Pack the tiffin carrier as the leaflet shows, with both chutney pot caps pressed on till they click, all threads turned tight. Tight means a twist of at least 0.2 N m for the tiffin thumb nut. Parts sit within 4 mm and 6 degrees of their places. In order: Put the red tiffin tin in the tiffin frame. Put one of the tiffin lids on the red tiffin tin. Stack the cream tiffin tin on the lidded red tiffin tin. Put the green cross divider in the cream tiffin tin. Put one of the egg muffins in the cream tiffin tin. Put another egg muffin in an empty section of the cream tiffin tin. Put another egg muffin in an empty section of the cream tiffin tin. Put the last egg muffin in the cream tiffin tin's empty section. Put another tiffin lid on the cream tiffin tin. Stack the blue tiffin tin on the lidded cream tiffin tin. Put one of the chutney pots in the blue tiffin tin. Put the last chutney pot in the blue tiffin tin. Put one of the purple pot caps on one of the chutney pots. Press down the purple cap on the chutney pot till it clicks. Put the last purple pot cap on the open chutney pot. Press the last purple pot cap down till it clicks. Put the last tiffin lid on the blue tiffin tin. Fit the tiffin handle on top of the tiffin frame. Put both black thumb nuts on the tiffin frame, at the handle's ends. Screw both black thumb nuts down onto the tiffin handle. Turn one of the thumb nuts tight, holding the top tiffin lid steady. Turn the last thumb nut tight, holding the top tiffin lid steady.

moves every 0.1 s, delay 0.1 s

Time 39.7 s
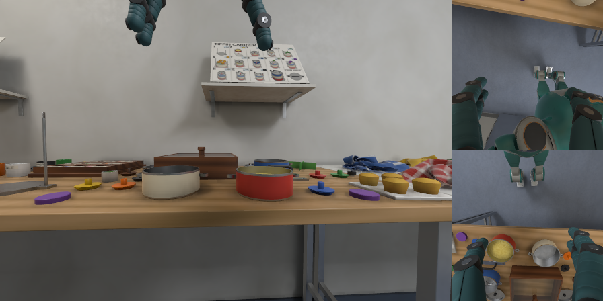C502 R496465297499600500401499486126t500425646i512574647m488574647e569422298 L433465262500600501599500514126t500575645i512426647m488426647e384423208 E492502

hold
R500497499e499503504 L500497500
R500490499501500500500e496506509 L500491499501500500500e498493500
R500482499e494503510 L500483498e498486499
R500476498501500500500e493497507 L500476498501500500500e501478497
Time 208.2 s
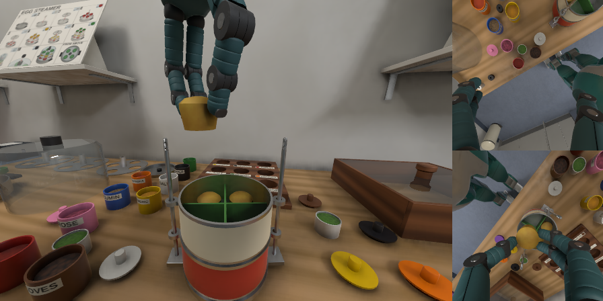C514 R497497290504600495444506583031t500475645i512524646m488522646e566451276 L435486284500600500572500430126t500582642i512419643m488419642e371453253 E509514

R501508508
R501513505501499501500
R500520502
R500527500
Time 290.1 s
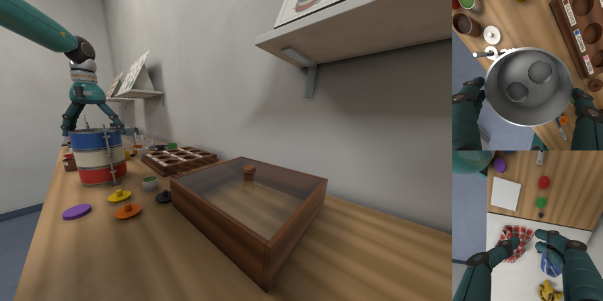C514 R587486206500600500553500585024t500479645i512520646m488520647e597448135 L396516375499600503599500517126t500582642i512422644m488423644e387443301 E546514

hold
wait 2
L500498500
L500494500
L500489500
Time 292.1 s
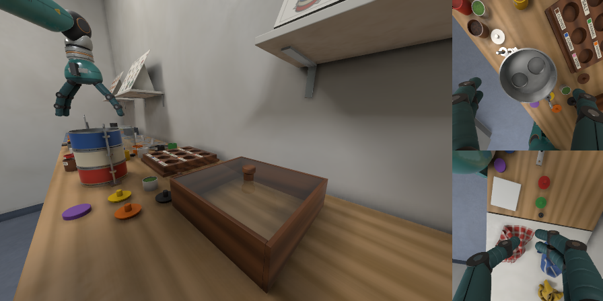C514 R587486206500600500553500585024t500479645i512520646m488520647e597448135 L396501375501600500598499517126t500582642i512420643m488420643e387442300 E546514

L514499501501503501500t500485504i500512504m500510504
L523499501502504501500t500489503i500511503m500511503
L532499501503505501500t500497501i500511501m500510502
L541500501504507501500i500512500m500513500
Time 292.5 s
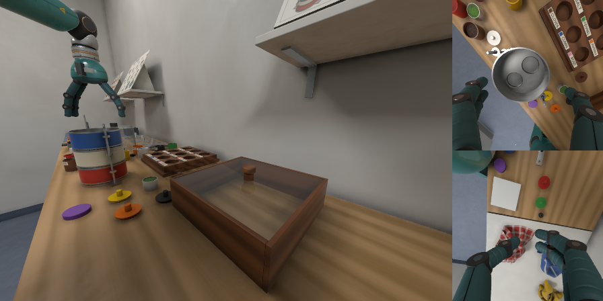C514 R587486206500600500553500585024t500479645i512520646m488520647e597448135 L402501375500600502599500513123t500569645i512430647m488429646e387442301 E546514

L548502500504509501500t500499500i500511500m500512500
L550505498505510501500t500492500i500511500m500511500
L549509496506511501500t500490500i500511500m500512500
L546517492506512501500t500490500i500511500m500512500
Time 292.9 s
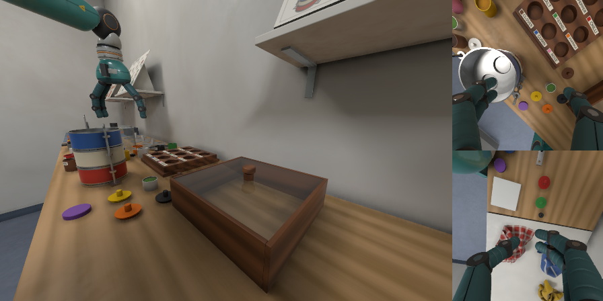C514 R587486206500600500553500585024t500479645i512520646m488520647e597448135 L422501375498600509600502501106t500567646i512444647m488443647e389443303 E546514

L540524488506512500500t500491500i500511500m500512500
L530533485506512498500t500491500i500512500m500512500
L521540483506512498500t500491500i500511500m500511500
L511544481505511497500t500491500i500505500m500505500
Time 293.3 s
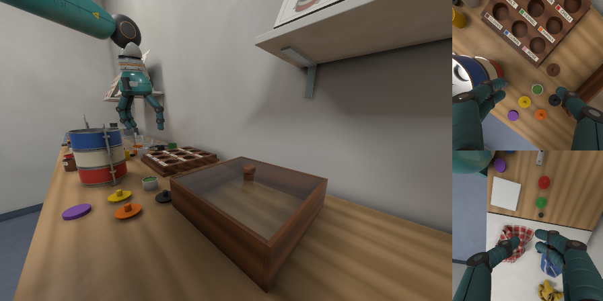C514 R587486206500600500553500585024t500479645i512520646m488520647e597448135 L440512370500598518598503483080t500554646i512458647m488457647e390444305 E546514

L504544481505510497500t500490500i500504500m500504500e495499493
L500539484505508497500t500490500
L500532487504507497500t500490500
L498522491502505499500t500497499i500505499m500505499
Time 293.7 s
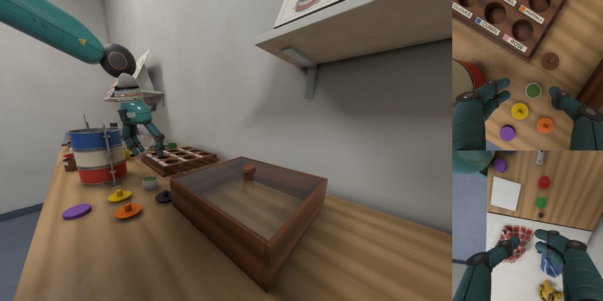C514 R587486206500600500553500585024t500479645i512520646m488520647e597448135 L443530362508596525595501468062t500543646i512464647m488464647e388443302 E546514

L498514494501503499500t500498500i500501500m500501500
L499507497t500498500
Li500498500
Lm500499500
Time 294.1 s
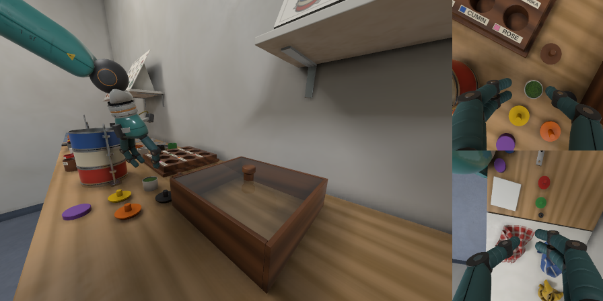C514 R587486206500600500553500585024t500479645i512520646m488520647e597448135 L443537359511596527593500463054t500538646i512466647m488466647e388443302 E546514

hold
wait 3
L502504497
L503509494
L504515491501500500500
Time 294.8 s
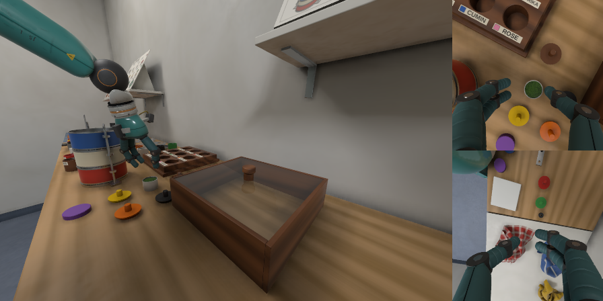C514 R587486206500600500553500585024t500479645i512520646m488520647e597448135 L443538359511596527593500464054t500536646i512465646m488465647e388443302 E546514

L504519490
L503519492
L502517496
L500513499500500501500
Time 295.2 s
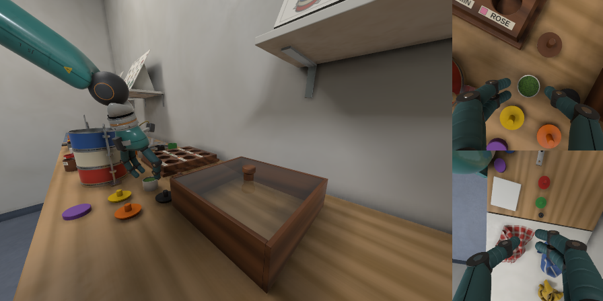C514 R587486206500600500553500585024t500479645i512520646m488520647e597448135 L445545355511596527593500464054t500536646i512465646m488465647e389444305 E546514

L500509500
hold
L500501500
hold
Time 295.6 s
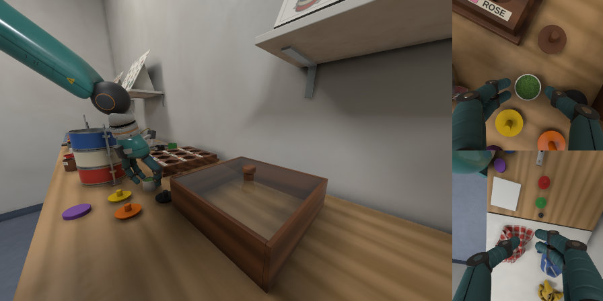C514 R587486206500600500553500585024t500479645i512520646m488520647e597448135 L445549354510596527593501463054t500536646i512465646m488465647e390446307 E546514

hold
Lt500491500i500508500m500508500
Lt500497499i500501500m500502500
Lt500494498i500504499m500505499
Lt500495500i500505500m500505500
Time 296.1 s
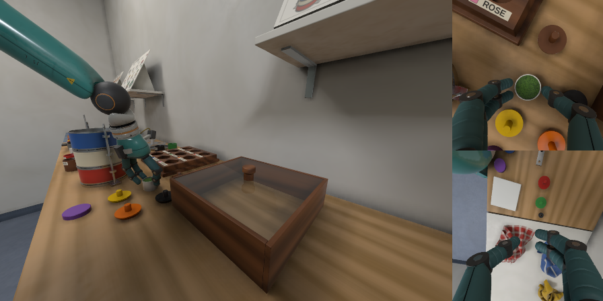C514 R587486206500600500553500585024t500479645i512520646m488520647e597448135 L445549355510596527593501464046t500531645i512468647m488469647e390446307 E546514

Lt500496500i500505500
Lt500497501i500504501m500504501
Lt500499500i500501500m500501500
Lt500496499i500503499m500502499
Lt500495499i500504499m500502499
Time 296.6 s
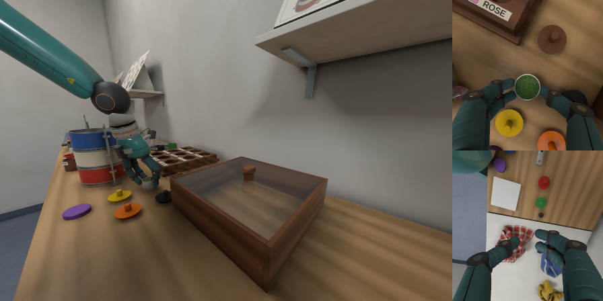C514 R587486206500600500553500585024t500479645i512520646m488520647e597448135 L445549355510596527593501464038t500528646i512472647m488474647e390446307 E546514

Lt500494499i500505499m500503499
L500498500
L500493500i500506499m500503500
L501486499
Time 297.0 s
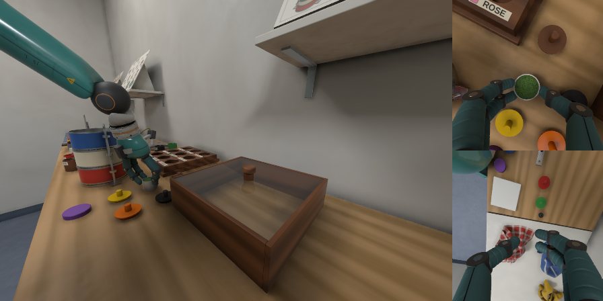C514 R587486206500600500553500585024t500479645i512520646m488520647e597448135 L445549354510596527593501464035t500526645i512472647m488476646e390446307 E546514

L504479497
L511473492500501500500
L520468486500503500500
L527466481500504500500
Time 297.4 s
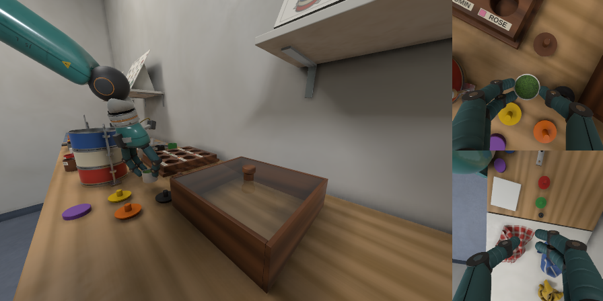C514 R587486206500600500553500585024t500479645i512520646m488520647e597448135 L447540353510596528593501463035t500526645i512472647m488476646e389443303 E546514

L531465478500503500500
L534465476499503499500
L534465475499504499500
L534466475499504500500
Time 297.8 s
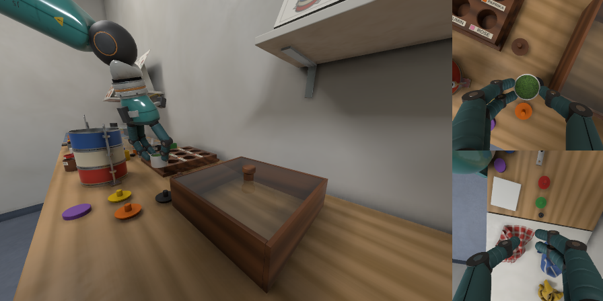C514 R587486206500600500553500585024t500479645i512520646m488520647e597448135 L460525343512596527591501458035t500526645i512472647m488476646e389442302 E546514

L534466475500503500500
L535466476500503500500
L534466476499503500500
L531469477499503500500
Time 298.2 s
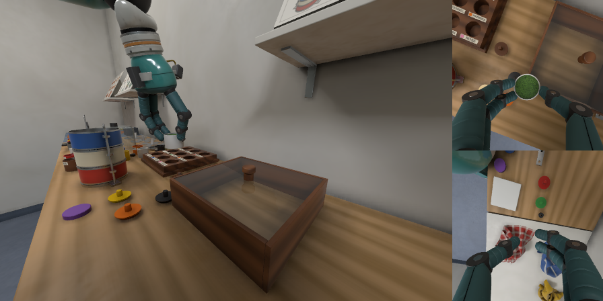C514 R587486206500600500553500585024t500479645i512520646m488520647e597448135 L474510332513595527588501453035t500526645i512472647m488477646e393445309 E546514

L527474480500503500500
L521480485e523505520
L514487490500501500500e517500512
L507492495e508500506
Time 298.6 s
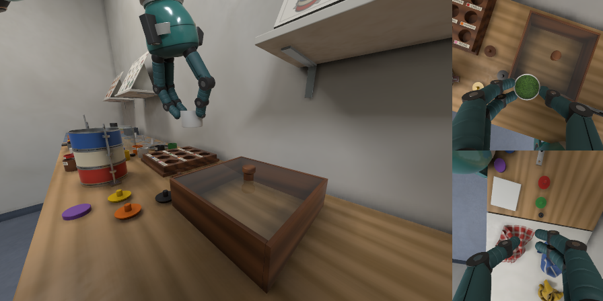C514 R587486206500600500553500585024t500479645i512520646m488520647e597448135 L486498324514596526587501450035t500526645i512472647m488477646e404450321 E546514

L503498498e503501503
Le501500501
hold
hold
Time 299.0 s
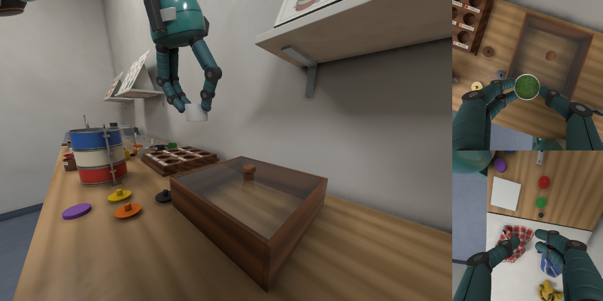C514 R587486206500600500553500585024t500479645i512520646m488520647e597448135 L488496322514596526586501450035t500526645i512472647m488477646e407450322 E546514

L500501500
hold
B499502500
B498505500
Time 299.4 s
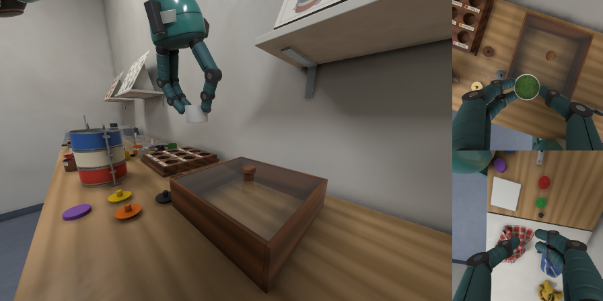C514 R587487206500600500553500585024t500479645i512520646m488520647e597449135 L488497322514596526586501450035t500526645i512472647m488477646e407450322 E546514

B497508500
B495511500
B493514500
B492517500
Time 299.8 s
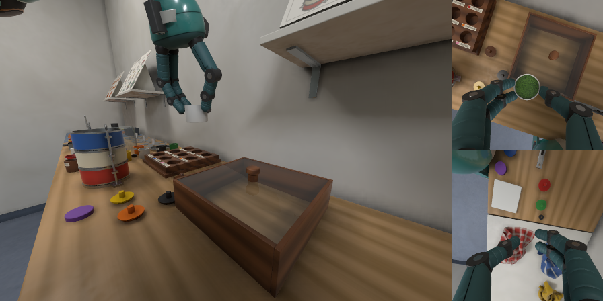C514 R587487206500600500553500585024t500479645i512520646m488520647e597449135 L488497322514596526586501450035t500526645i512472647m488477646e407450322 E546514

B491521500
B490524500
B489526500
B488528501
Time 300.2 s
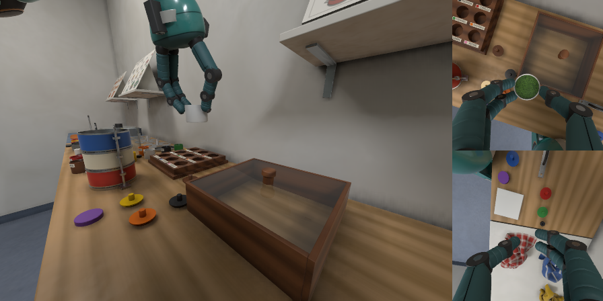C514 R587487206500600500553500585024t500479645i512520646m488520647e597449135 L488497322514596526586501450035t500526645i512472647m488477646e407450322 E546514

B487530501
B486532500
B485534500
B484535500
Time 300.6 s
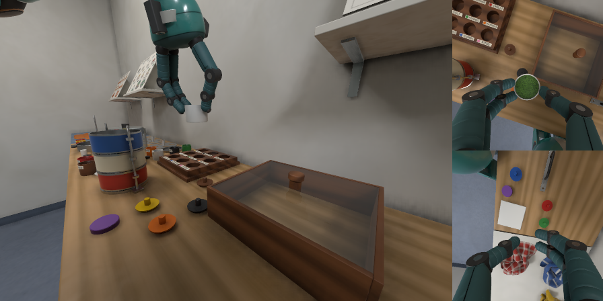C514 R587487206500600500553500585024t500479645i512520646m488520647e597449135 L488497322514596526586501450035t500526645i512472647m488477646e407450322 E546514

B484536500
B483538500
B483539500
B483539501
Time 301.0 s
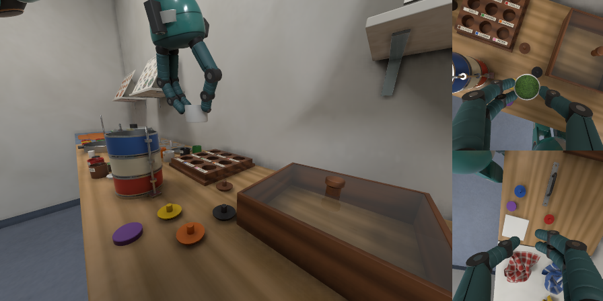C514 R587487206500600500553500585024t500479645i512520646m488520647e597449135 L488497322514596526586501450035t500526645i512472647m488477646e407450322 E546514

B483538501
B483538500
B484538500
B484538500
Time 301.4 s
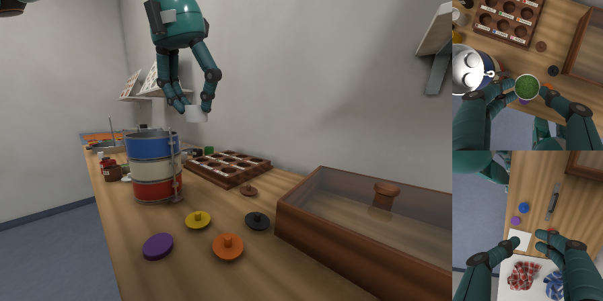C514 R587487206500600500553500585024t500479645i512520646m488520647e597449135 L488497322514596526586501450035t500526645i512472647m488477646e407450322 E546514

B484536500
B484535500
B485533501
B486532501
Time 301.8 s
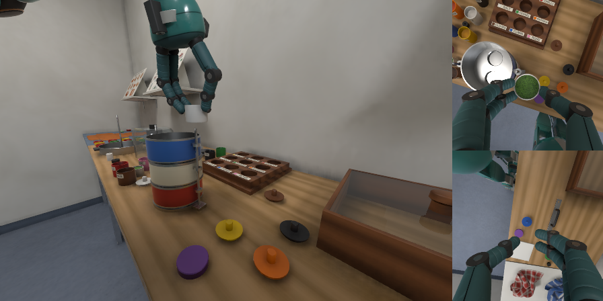C514 R587487206500600500553500585024t500479645i512520646m488520647e597448135 L488497322514596526586501450035t500526645i512472647m488477646e407450322 E546514

B487530500
B488527500
B489524500
B491522500
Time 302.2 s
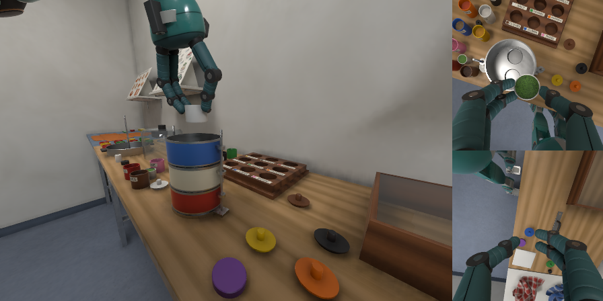C514 R587487206500600500553500585024t500479645i512520646m488520647e597448135 L488497322514596526586501450035t500526645i512472647m488477646e408450322 E546514

B492520500
B493517500
B494513500
B495510500
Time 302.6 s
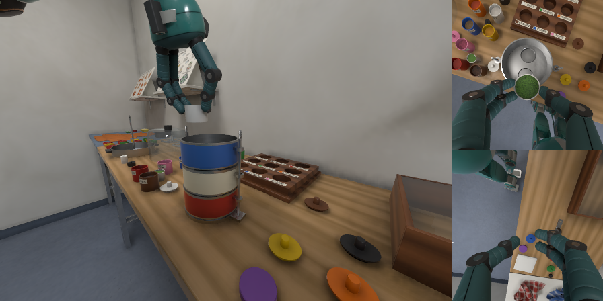C514 R587487206500600500553500585024t500479645i512520646m488520647e597448135 L488497322514596526586501450035t500526645i512472647m488477646e407450322 E546514

B497507500
hold
hold
hold
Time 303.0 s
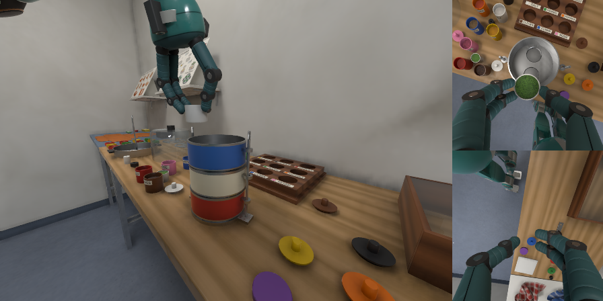C514 R587487206500600500553500585024t500479645i512520646m488520647e597449135 L488497322514596526586501449035t500526645i512472647m488477646e408450322 E546514

hold
hold
hold
hold
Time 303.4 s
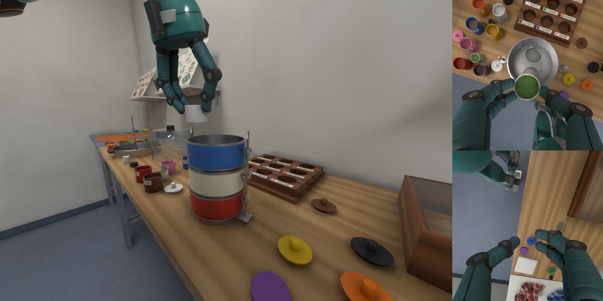C514 R587487206500600500553500585024t500479645i512520646m488520647e597449135 L488497322514596526586501450035t500526645i512472647m488477646e407450322 E546514

hold
L504502505
L508505512
L513509521
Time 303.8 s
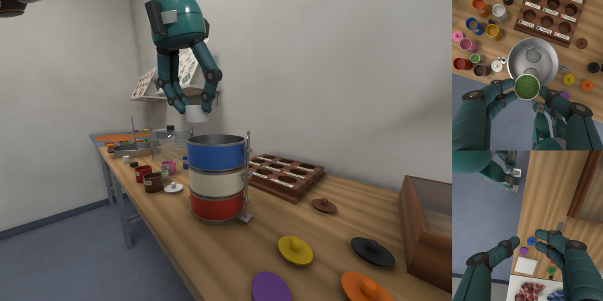C514 R587487206500600500553500585024t500479645i512520646m488520647e597449135 L489497323514596526586501449035t500526645i512472647m488477646e408451323 E546514

L518511527
L520512529
L519512527500500499500
L514509520
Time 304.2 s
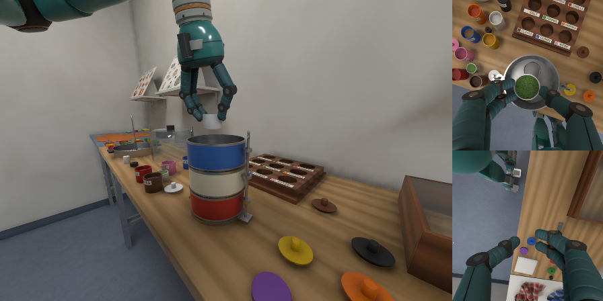C514 R587487206500600500553500585024t500479645i512520646m488520647e597448135 L496501334514596526586501450035t500526645i512472647m488477646e414455327 E546514

L509505513
L504502506
hold
hold
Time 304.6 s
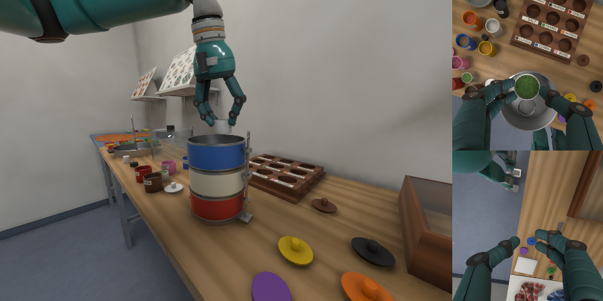C514 R587487206500600500553500585024t500479645i512520646m488520647e597449135 L500504340515596525586500449035t500526645i512472647m488477646e418457329 E546514

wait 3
L500500500
hold
hold
L501501496500501500500
L503503493
L503506493500500499500
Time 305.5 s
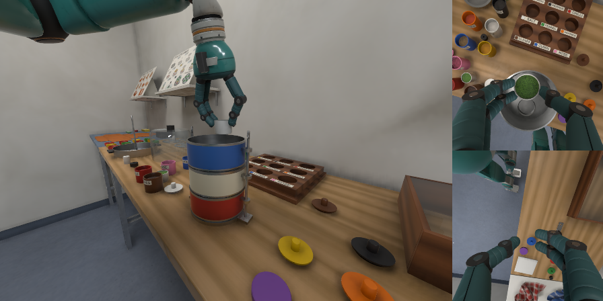C514 R587487206500600500553500585024t500479645i512520646m488520647e597449135 L501504339515595526586500449035t500526645i512472647m488477646e418457329 E546514

L502510495500500499500
L501516498
L500520499
L500519500
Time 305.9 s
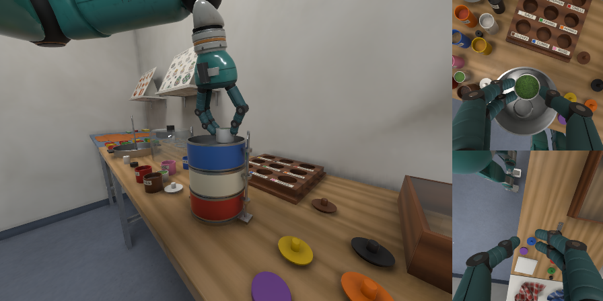C514 R587487206500600500553500585024t500479645i512520646m488520647e597449135 L501510337516595526586499449035t500526645i512472647m488477646e418459330 E546514

L500515500
L500511500
L500508500
L500506500
